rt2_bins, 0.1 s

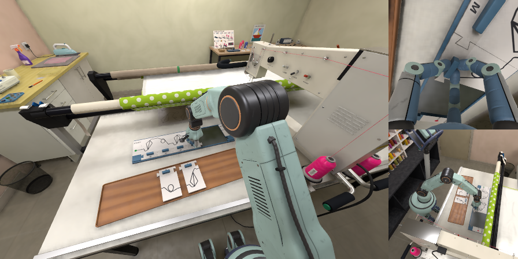R 542 72 27, 9 1 -100, 100 2 9, 10, tips 0 -13 143, 11 9 144, -9 9 144. Base. Head -14 44. Camera 54 190 630, 70 -17 -70, -24 -97 0

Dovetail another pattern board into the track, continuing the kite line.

0 128 128 128 128 128 128 234 128 127 128 130 129 128 125 129 128 128 128 128 128 128
